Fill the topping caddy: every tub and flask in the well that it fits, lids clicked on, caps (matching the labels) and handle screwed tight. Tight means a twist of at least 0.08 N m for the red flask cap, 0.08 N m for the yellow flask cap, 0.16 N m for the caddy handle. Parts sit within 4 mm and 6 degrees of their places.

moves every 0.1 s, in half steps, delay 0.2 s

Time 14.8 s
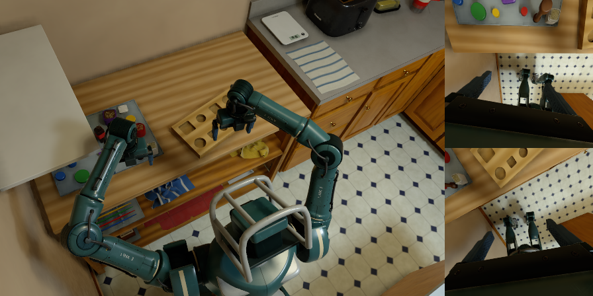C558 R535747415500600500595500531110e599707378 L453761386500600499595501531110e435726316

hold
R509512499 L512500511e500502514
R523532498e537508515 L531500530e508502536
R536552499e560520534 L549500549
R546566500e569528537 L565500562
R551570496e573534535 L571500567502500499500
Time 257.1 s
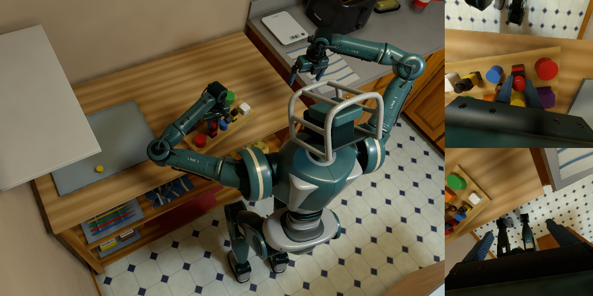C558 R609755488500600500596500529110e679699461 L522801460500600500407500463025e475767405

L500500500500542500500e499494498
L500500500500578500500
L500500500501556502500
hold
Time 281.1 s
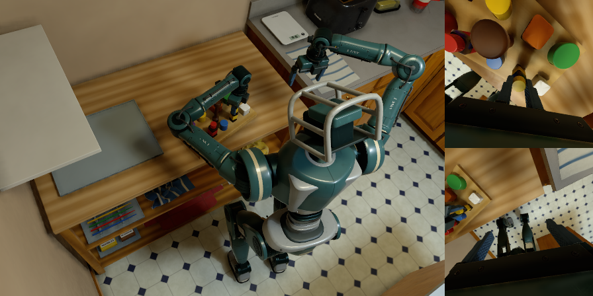C558 R609755488500600500596500529110e679700461 L545801482500600500550500587025e490762433

L499504503503592501500
L501504502503592501500
L501502502503590501500
L501502502502590499500
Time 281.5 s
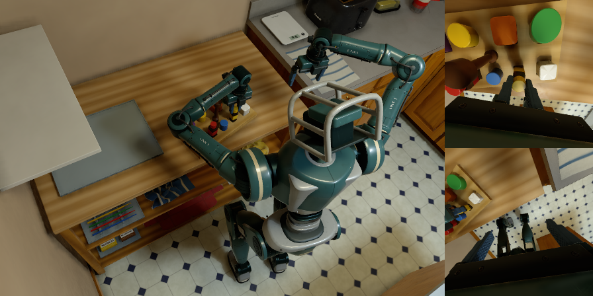C558 R609755488500600500596500529110e679700461 L545801482500600499594500535025e490762433

L501504502502592499500
L501504502503592501500
L501504502503590501500
L500502500502592499500
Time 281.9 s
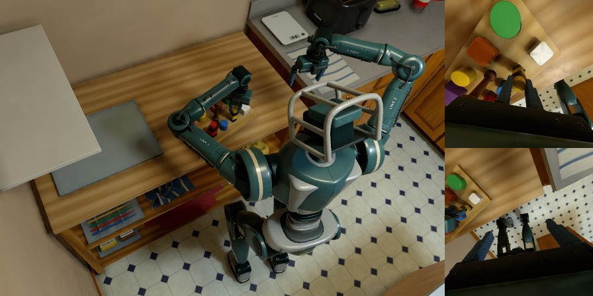C558 R609755488500600500596500529110e679700461 L545801482500600499594500466025e491763433

L500504500502592499500
L501504502502590499500
L501502502503590501500
L501502502503592501500
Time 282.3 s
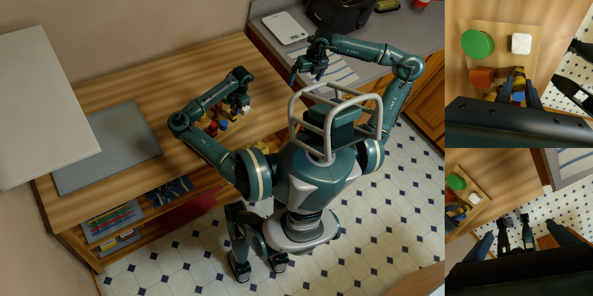C558 R609755488500600500596500529110e679700461 L545801482500600500551500414025e490764433

L499504503503592501500
L499504503503588501500
L499502503503568501500
L499502503503544501500
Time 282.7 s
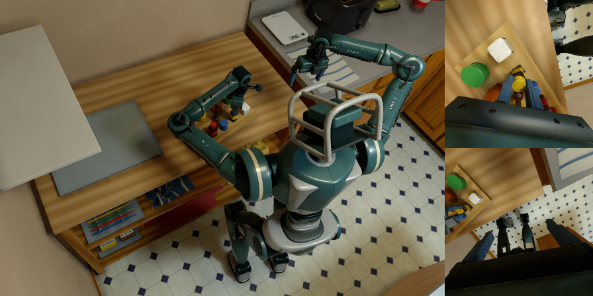C558 R609755488500600500596500529110e679700461 L545801482500600499492499400025e491764433

L499502503503532501500
L499504503503530501500
L499504503502530499500
L501502502502530499500
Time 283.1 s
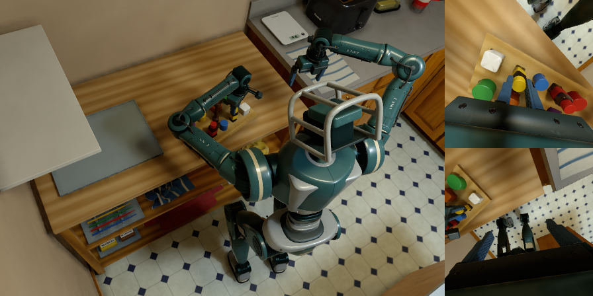C558 R609755488500600500596500529110e679700461 L545801482500600499446499416025e491764433

L501502502503532501500
L501504502504550499500
L499504503503574498500
L499502503502588499500
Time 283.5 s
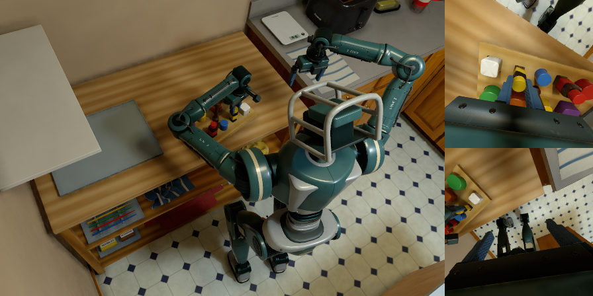C558 R609755488500600500596500529110e679700461 L545801482500600499427499431025e491764433

L501502502503592501500
L501504502503592501500
L501504502502590499500
L501502502502590499500
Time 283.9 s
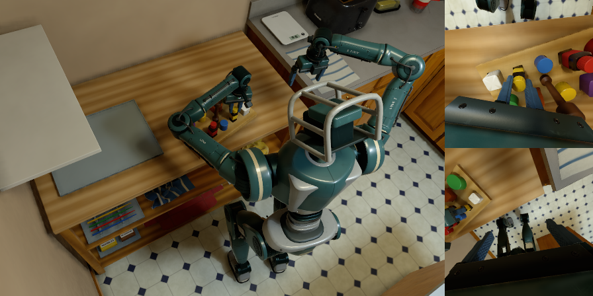C558 R609755488500600500596500529110e679700461 L545801482500600499401500487025e491765433

L501502502502568499500
L501502502502530499500
hold
hold
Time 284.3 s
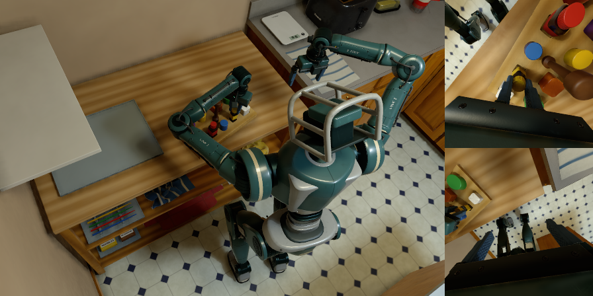C558 R609755488500600500596500529110e679700461 L545802482500600499412500547025e491765433

L501502502502500499513
hold
hold
hold
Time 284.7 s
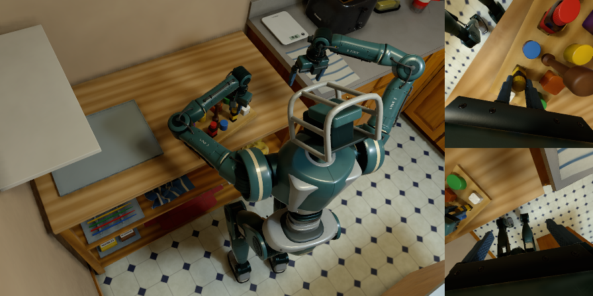C558 R609755488500600500596500529110e679700461 L545802482500600500413500550030e491765433

L499500498500488500500e494488495
L499500498500450500500e495476496
L500500500499412498500
L500500500499396498500e500494500
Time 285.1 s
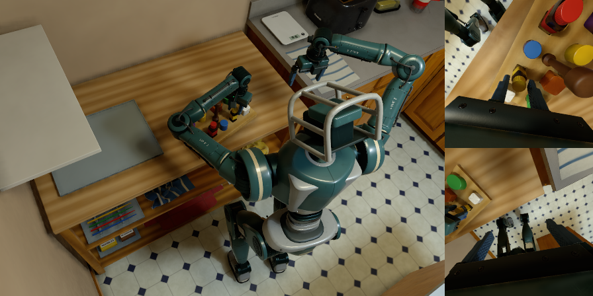C558 R609755488500600500596500530110e679700461 L545802482500600500412500547038e490764433

L500500500499394498500
L500500500499394498500
L500500500499394498500e501494502
L500500500497394499500
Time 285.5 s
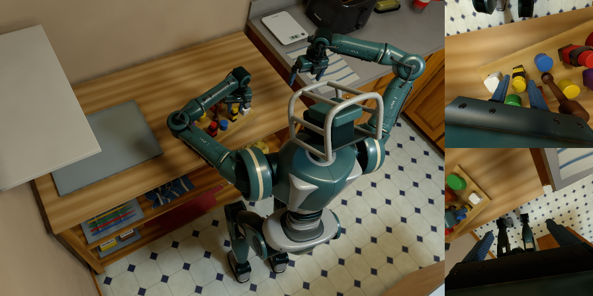C558 R609755488500600500596500529110e679699461 L545802482500600500401500486038e490762432

L500500500497392499500
L501500502499394498500
L500500500500394500500
L500500500499394498500
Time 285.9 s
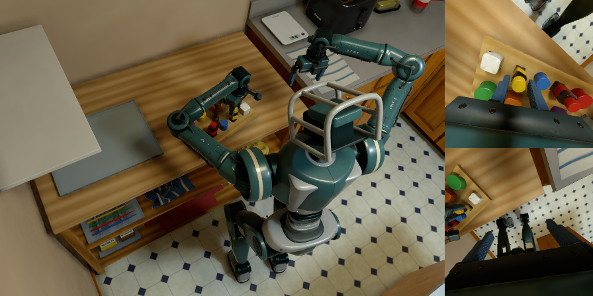C558 R609755488500600500596500529110e679700461 L545802482500600500451500413038e490762432

L500500500499394498500
L500500500497394499500e501492502
L500500500497394499500
L500500500499392498500
